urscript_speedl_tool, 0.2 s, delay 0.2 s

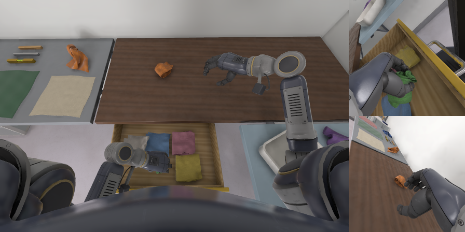R 151 431 387, -33 92 21, -78 -39 49, 50, tips 15 14 124, 21 79 125, 4 80 125, -13 80 122, -28 82 109. L -63 657 74, -1 100 0, -100 -1 8, 17, tips 16 -30 124, 21 -62 125, 4 -62 126, -13 -57 122, -27 -58 109. Base. Head 0 63. Camera 1413, 0 89 45, 100 0 0

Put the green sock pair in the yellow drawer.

speedl(in_tool([0.000, 0.000, 0.000, 0.00, 0.00, 0.00]), a=5) # right
rq_move(122) # right
set_thumb([0.000, 0.000, 0.000]) # right
set_index([0.000, 0.000, 0.000]) # right
set_middle([0.000, 0.000, 0.000]) # right
set_ring([0.000, 0.000, 0.000]) # right
set_little([0.000, 0.000, 0.000]) # right
speedl(in_tool([-0.002, -0.001, 0.048, 0.00, 0.00, 0.00]), a=5) # left
rq_move(215) # left
set_thumb([0.000, 0.000, 0.000]) # left
set_index([0.000, 0.000, 0.000]) # left
set_middle([0.000, 0.000, 0.000]) # left
set_ring([0.000, 0.000, 0.000]) # left
set_little([0.000, 0.000, 0.000]) # left
set_base([0.000, 0.000, 0.00])
set_head([0.00, 0.00])
